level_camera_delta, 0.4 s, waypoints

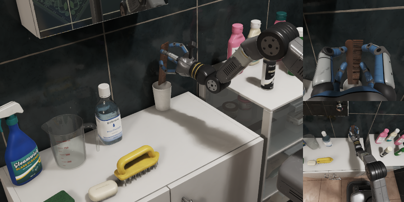R 17 602 1309, -72 -16 68, 42 68 60, 48, tips 0 -29 122, 34 0 123, 0 33 123, -32 0 122. Camera 838, -3 52 85, 100 6 0

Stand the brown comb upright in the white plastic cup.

R498557502500500500485t500506498i491500498m500491498r508500498
